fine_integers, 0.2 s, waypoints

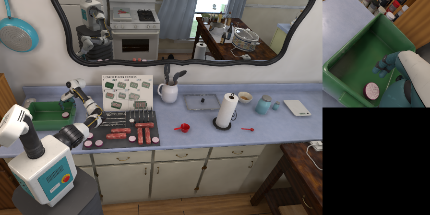R 467 -500 153, 0 0 -100, 70 71 0, 64, tips 15 7 125, 24 86 126, 6 86 126, -10 40 66, -21 39 59. Base. Camera -718 224 1312, 36 -66 -66, -84 -54 7
46749,-50012,15255,11844,29045,8,6374,1516,748,12463,2373,8616,12570,608,8629,12558,-1020,4042,6625,-2142,3886,5948,0,0,0

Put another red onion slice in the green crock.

46784,-50140,15184,11853,29050,24,6376,1508,706,12464,2374,8612,12572,608,8616,12559,-1023,4045,6643,-2107,3889,5947,919,4334,-1065
